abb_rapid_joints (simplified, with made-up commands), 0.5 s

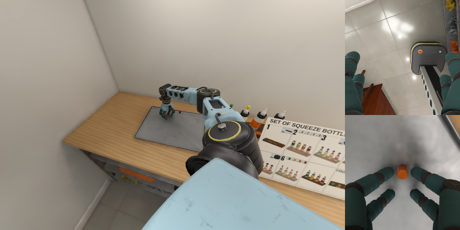R joints 55 62 -68 55 82 -74 101, 485 -539 22, 0 0 -100, -34 -94 0, 22, tips 19 -19 131, 19 19 131, -19 19 131, -19 -19 131. L joints 105 70 -94 103 -83 98 -57, 455 342 264, 0 0 -100, 0 -100 0, 112, tips 19 66 131, 19 -66 131, -19 -66 131, -19 66 131. Torso joints 782. Base. Head -54 44. Camera 102 -67 626, 41 -58 -70, -81 -58 0
T_ROB_R: MoveAbsJ [55.2,62.0,-67.7,54.9,82.2,-73.7,100.7], v10, fine, tool0;
T_ROB_R: g_MoveTo 21.8;
T_ROB_R: Set_thumb [18.6,-19.1,131.3];
T_ROB_R: Set_index [18.6,19.0,130.8];
T_ROB_R: Set_middle [-18.6,18.9,130.9];
T_ROB_R: Set_ring [-18.6,-19.3,131.1];
T_ROB_L: MoveAbsJ [104.9,70.3,-94.4,103.4,-82.8,98.1,-56.6], v10, fine, tool0;
T_ROB_L: g_MoveTo 111.7;
T_ROB_L: Set_thumb [18.6,66.1,131.0];
T_ROB_L: Set_index [18.6,-66.1,131.0];
T_ROB_L: Set_middle [-18.6,-66.1,131.0];
T_ROB_L: Set_ring [-18.6,66.1,131.0];
Set_torso [782.4];
Set_base [0.0,0.0,0.0];
Set_head [-54.5,44.2];

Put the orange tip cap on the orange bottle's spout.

T_ROB_R: MoveAbsJ [55.2,62.1,-67.7,55.0,82.2,-73.6,100.6], v10, fine, tool0;
T_ROB_R: g_MoveTo 10.5;
T_ROB_R: Set_thumb [18.6,-11.1,131.3];
T_ROB_R: Set_index [18.6,13.7,130.8];
T_ROB_R: Set_middle [-18.6,12.6,130.9];
T_ROB_R: Set_ring [-18.6,-12.7,131.1];
Set_base [0.0,0.1,0.0];
Set_head [-54.3,44.3];
